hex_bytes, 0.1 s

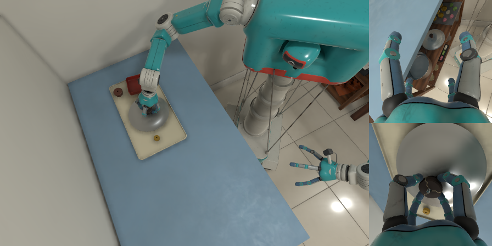R -228 919 496, -24 96 -12, 94 19 -29, 43, tips 0 -29 124, 28 0 123, 0 28 123, -28 0 123. L 403 898 215, -72 61 33, 17 -31 93, 126, tips 0 73 123, 73 0 123, 0 -73 123, -73 0 123. Base. Camera 965, -5 91 42, 100 6 0

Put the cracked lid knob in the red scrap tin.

804803807800800800B1080080080080C8008018007E38017EC8007FB800800800800800800000800800800800800800800800800800800800800800800
